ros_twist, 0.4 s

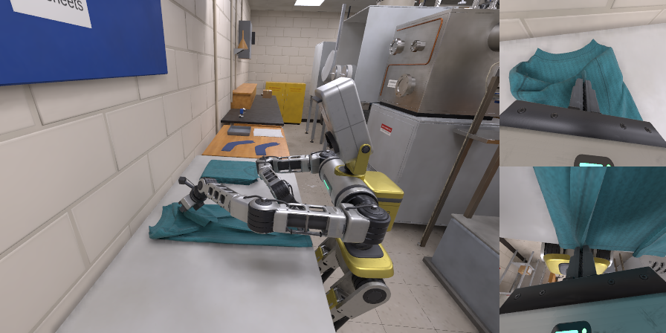R 182 5 898, -49 -3 -87, 33 -93 -15, 3. L 682 -40 931, 61 -30 -73, -44 -90 0, 3. Base. Camera 365 760 1501, 4 -91 -41, -100 -6 4

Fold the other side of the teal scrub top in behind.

right_twist: {linear: {x: 0.001, y: -0.010, z: -0.021}, angular: {x: 0.03, y: 0.01, z: 0.04}}
right_gripper: {position: 0.001}
left_twist: {linear: {x: 0.003, y: -0.020, z: -0.060}, angular: {x: 0.00, y: 0.00, z: -0.08}}
left_gripper: {position: 0.000}
cmd_vel: {linear: {x: 0.000, y: 0.000}, angular: {z: 0.000}}
